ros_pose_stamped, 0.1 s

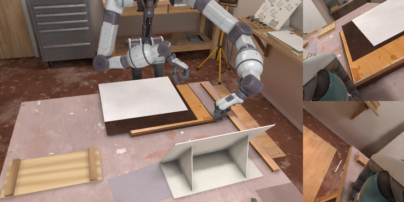R 350 131 794, 22 -7 -97, 21 98 -2, 1, tips 22 41 153, 25 70 155, 8 54 93. L 760 222 787, -8 -3 -100, -8 100 -3, 0, tips 21 -48 152, 26 -65 155, 9 -54 85. Base. Camera 1754 -424 1678, -79 20 -57, 24 97 2
right_pose: {position: {x: 0.3504, y: 0.1308, z: 0.7936}, orientation: {x: 0.102, y: 0.988, z: -0.021, w: 0.116}}
right_gripper: {position: 0.0010}
right_thumb: {thumb_x: 0.0218, thumb_y: 0.0406, thumb_z: 0.1535}
right_index: {index_x: 0.0246, index_y: 0.0700, index_z: 0.1553}
right_middle: {middle_x: 0.0081, middle_y: 0.0539, middle_z: 0.0931}
left_pose: {position: {x: 0.7605, y: 0.2219, z: 0.7867}, orientation: {x: 0.039, y: -0.998, z: 0.015, w: 0.039}}
left_gripper: {position: 0.0000}
left_thumb: {thumb_x: 0.0206, thumb_y: -0.0485, thumb_z: 0.1520}
left_index: {index_x: 0.0257, index_y: -0.0650, index_z: 0.1549}
left_middle: {middle_x: 0.0086, middle_y: -0.0544, middle_z: 0.0849}
base: {forward: 0.0000, left: 0.0000, turn_left: 0.000}

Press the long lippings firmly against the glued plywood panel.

right_pose: {position: {x: 0.3512, y: 0.1301, z: 0.7876}, orientation: {x: 0.102, y: 0.988, z: -0.021, w: 0.116}}
right_gripper: {position: 0.0000}
right_thumb: {thumb_x: 0.0208, thumb_y: 0.0456, thumb_z: 0.1535}
right_index: {index_x: 0.0245, index_y: 0.0652, index_z: 0.1552}
right_middle: {middle_x: 0.0081, middle_y: 0.0540, middle_z: 0.0931}
left_pose: {position: {x: 0.7592, y: 0.2189, z: 0.7857}, orientation: {x: 0.038, y: -0.998, z: 0.016, w: 0.040}}
left_gripper: {position: 0.0005}
left_thumb: {thumb_x: 0.0210, thumb_y: -0.0517, thumb_z: 0.1517}
left_index: {index_x: 0.0262, index_y: -0.0628, index_z: 0.1540}
left_middle: {middle_x: 0.0087, middle_y: -0.0544, middle_z: 0.0851}
